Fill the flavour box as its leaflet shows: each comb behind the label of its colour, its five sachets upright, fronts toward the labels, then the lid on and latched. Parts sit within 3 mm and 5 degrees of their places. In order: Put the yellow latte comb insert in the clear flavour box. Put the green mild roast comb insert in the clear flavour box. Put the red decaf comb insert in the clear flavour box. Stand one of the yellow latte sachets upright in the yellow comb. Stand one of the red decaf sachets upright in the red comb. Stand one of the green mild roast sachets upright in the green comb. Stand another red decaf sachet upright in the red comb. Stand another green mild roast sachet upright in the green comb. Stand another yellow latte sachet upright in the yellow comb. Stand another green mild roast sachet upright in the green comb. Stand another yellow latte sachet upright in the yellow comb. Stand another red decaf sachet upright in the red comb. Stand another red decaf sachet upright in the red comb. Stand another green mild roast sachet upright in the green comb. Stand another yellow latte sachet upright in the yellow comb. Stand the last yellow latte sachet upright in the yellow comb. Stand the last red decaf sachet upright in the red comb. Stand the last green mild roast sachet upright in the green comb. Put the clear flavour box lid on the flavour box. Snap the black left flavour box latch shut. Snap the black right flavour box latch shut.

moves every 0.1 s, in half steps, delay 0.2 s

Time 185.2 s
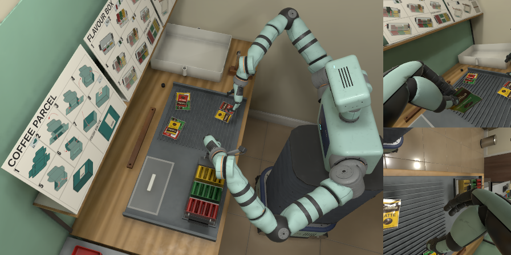C558 R552792466459589519511525404055t512505605i518573605m504573605e613726532 L531765393517586547578517440000t513469605i518458605m503457605e588770316

R492562518486536467500 L488566406463450497500
R490562519484536470500 L489570414464452496500t503490497i500501499
R489564517485534471500 L493572443473468497500
R493564515489528476500e478534491 L498574471487484499500
R497560510494518485500 L501572491494494500500
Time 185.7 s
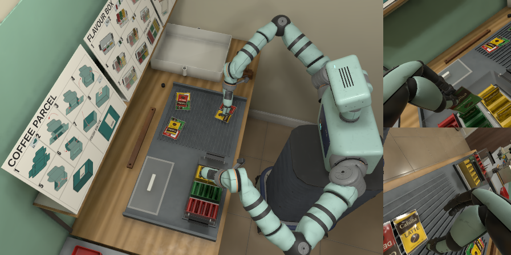C558 R550808470491599514485513402055t512505605i518573605m504573605e608734531 L528783370505597524597501474000t513469605i518458605m503457605e597766305

R501550504498508494500 L502564499
R503528501 L503538501
L504510500
L504498500
hold
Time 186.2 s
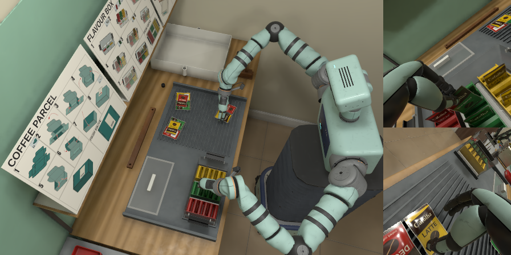C558 R550822472503599510475511404055t512505605i518573605m504573605e604741530 L527799368505598520598500478000t513469605i518458605m503457605e600772304

hold
hold
L501496502
L501496504
L501496504
hold
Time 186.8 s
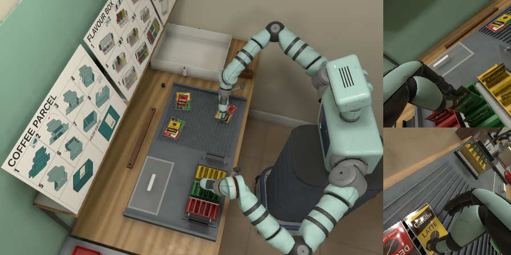C558 R550821472503599510476511404055t512505605i518573605m504573605e604741530 L527799368505598520598500478000t513469605i518458605m503457605e600773304

hold
R501510497 L501502497504498500500
R503520497500502500500 L500508496510498503500
R504520499 L500512496507498502500
R504516500 L503514497e501520504
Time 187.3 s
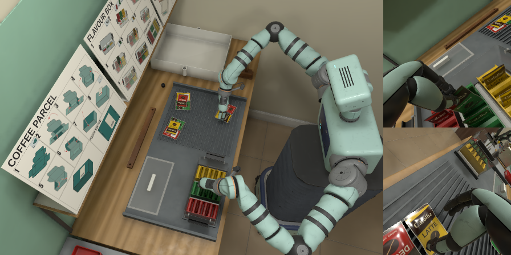C558 R550823471503599510475510404055t512505605i518573605m504573605e603743529 L527799368504597522598501479000t513469605i518458606m503457605e601774303

R504512505 L502508499496500501500
R504510509 L502502499494500502500
Rm500500501
L502496499498500501500
R503498501
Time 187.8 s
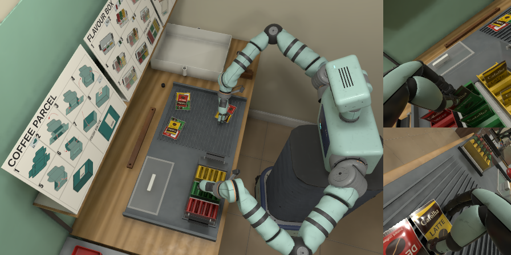C558 R550828472503599510475510404055t512505605i518573605m504573605e603745530 L527802368503597522598502479000t513468605i518457606m503457605e602776303

hold
hold
R502498499t500503500i500497500m500497500 L503498501498502501500
R502498495t500508500i500492500m500491500 L504500500496502501500
R502498493t500512500i500488500m500488500 L503504501
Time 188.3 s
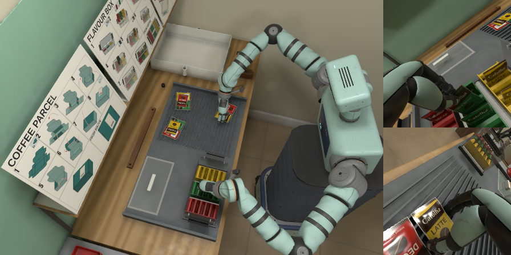C558 R550828472503599510475511404055t512505605i518573605m504573606e603745530 L527802367503598521598502479000t513468605i518457606m503457605e602776303

R500498494502500499500t500501500i500499500m500498500 L503506503496500501500
R500498494t501506499i500497499m500498499 L505506507493500503500
R500498494502500499500t501513498i500493499m500496499 L504506509489500504500t501490497i499502499
R500498496504500499500t501519497i499488498m500494498 L505506513486500503500
R502498495 L506506515484500504500
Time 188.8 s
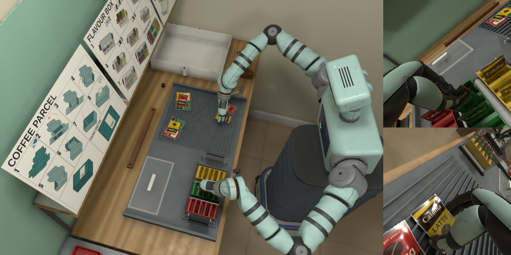C558 R550828471503599511475512404040t513512604i518565605m503565605e602745528 L527804368501599516598502478000t514468605i518457606m503457605e601777304

R502498493504500500500t500507499m500495499 L505506513484502504500
R500496494504500500500t500501500i500498500m500497500 L504504511486500503500
R500496496t500498501i500500501
Rt500495501i500503501m500501501 L503498503
Ri500504501
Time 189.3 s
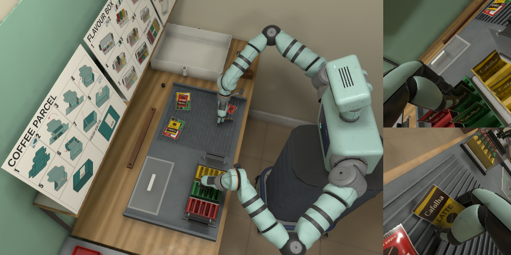C558 R549828469504599515475515404016t513527602i517554604m503558604e600743526 L527807371498600503598502478000t513468605i517457606m503456605e598777308

Rt500492501i500507501m500503501
Rt500493501i501506501m500503501 L502498499
Ri501506501m500503501
hold
hold
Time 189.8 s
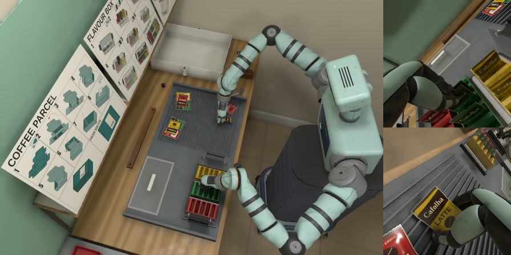C558 R549828469504599515475515404028t513519604i518560605m503560605e600743526 L528807371498600503598502478000t513468605i517457606m503456605e598777308

hold
R504496499494500502500t500504501i499497501m500496500 L502496499t500494498m500502499
R504494500491498504500i499495500m500494500 Lt500499500i500501500m500501500
R504492500488498502500t500505500i500494500 Lt500501500i500499500m500499500
R503492501486500503500t500499500i500492500m500494500 Lt500501500i500498501m500498500
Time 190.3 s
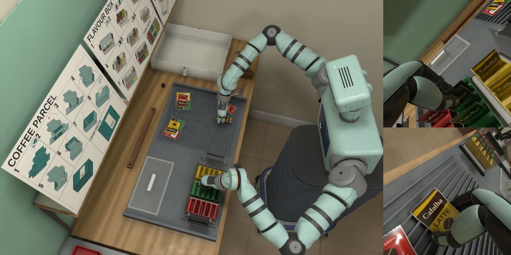C558 R549828469503599512475512404029t513519605i518561606m503560606e600744527 L527807371498600503598502478000t513468605i517457606m503456605e598777308

R503494503486500503500i500494500m500494500 Lt500501500i500497501m500497500
R503494503486500503500i500493500m500494500 L502494499t501502500i500496501m500497500
Ri500492500m500494500 L502486499t500504500i500491501m500495500
Rm500494500 L502474499t500502500i500493500
Ri500493500m500494500 L502458499t500500499i500493500
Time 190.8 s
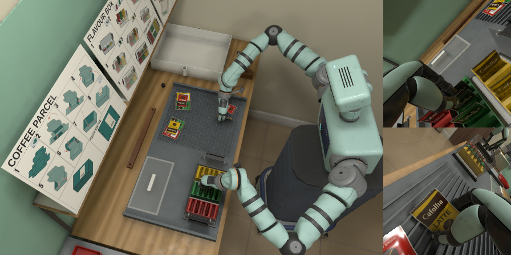C558 R550826469500600500475500403019t513519605i518551606m503551606e604748531 L528806371498600503598502478005t513471605i517454606m503453605e598777307

Ri500494499m500494500 L503446501i501495500
Rt500507499i500495498m500498499 L503440501i501496500
Rt501514497i499492497m501497498 L502442499i501496499
Rt500507500i500499500m500498500 L502462499
Rt500504500 Li500497499
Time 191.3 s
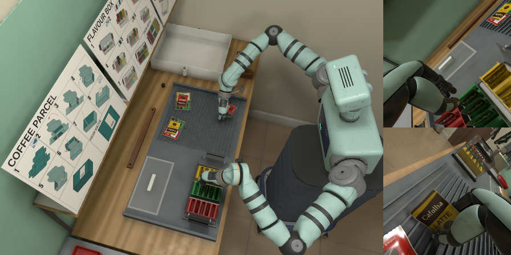C558 R550827469500600500475500403009t513521604i518542605m503544605e604748532 L528794371498600503598503478009t513472604i518451607m503450605e596771307

Ri500499499m500500499 Li500500499
Rt500507497i499495497m500498498
R501488497498502501500t501513495i499492496m501497497 L503494507504500500500t500503500i500499499m500497500
R496448495495512498500t501514495 L509474546522492500500t500506501i500494500m500494500
R486406492491526493500i499492497m500495498 L515454586540482498500i500494500m500494500
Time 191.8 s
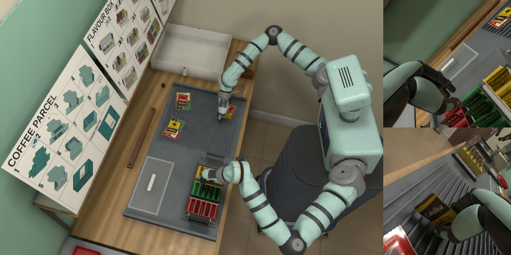C558 R550826469500600500475500403000t513528604i517540604m503542604e604748532 L527791371498600503598503478010t513472604i518449606m503450605e595768308

R475396486485544484500e509444495 L518444604548476497500t500504500
R467404480480560480500i499490496e501446487 L517444607550476496500
R464410477477568479500t502513496e504460492 L516446605552478497500
R463412475475568478500i501489496e503460486 L518446604552478497500
R465412475475568478500 L518446606552478497500
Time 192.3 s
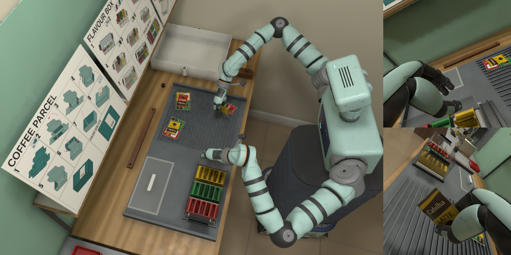C558 R543803465510598485440494421000t513529603i514540605m503540604e607737531 L531779397496591541600505498022t513477604i518443606m503444605e589768315

R466410477476568477500 L518448606551476498500
R466410477477568479500t500514495i498493496m501496498 L518448606551476498500
R468416478478564481500t501515495i497495498e502438461 L518452606551478498500
R482446485485540489500e499466475 L511474598540484498500
Re496490489 L502496585525490499500
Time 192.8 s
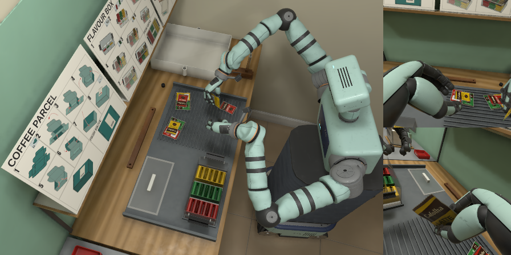C558 R532777457510588453402500479000t512528604i519538604m503541604e609717523 L535763430484559579597496522022t513478604i518443606m503443605e578773337

R502498499500504500500i498491496m501495498 L500502551513494500500
hold
R503496497 L501498497
Rt502514495i496494497m500493496 L502498495
hold
